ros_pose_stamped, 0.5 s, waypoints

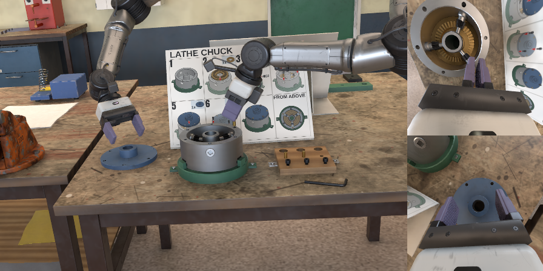R 455 -380 76, 31 67 -67, 91 -42 0, 76. L 370 -95 137, 9 -45 -89, -98 -18 0, 7. Base. Camera 1381 438 499, -80 -49 -34, -50 86 -7
right_pose: {position: {x: 0.4548, y: -0.3801, z: 0.0765}, orientation: {x: -0.770, y: -0.492, z: -0.342, w: 0.219}}
right_gripper: {position: 0.0756}
left_pose: {position: {x: 0.3702, y: -0.0948, z: 0.1367}, orientation: {x: 0.747, y: -0.621, z: 0.183, w: 0.152}}
left_gripper: {position: 0.0066}
base: {forward: 0.0000, left: 0.0000, turn_left: 0.000}

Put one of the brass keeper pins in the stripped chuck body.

right_pose: {position: {x: 0.4550, y: -0.3800, z: 0.0765}, orientation: {x: -0.770, y: -0.493, z: -0.341, w: 0.219}}
left_pose: {position: {x: 0.3701, y: -0.0947, z: 0.1239}, orientation: {x: 0.745, y: -0.623, z: 0.185, w: 0.152}}
left_gripper: {position: 0.0000}
base: {forward: -0.0001, left: 0.0001, turn_left: 0.000}
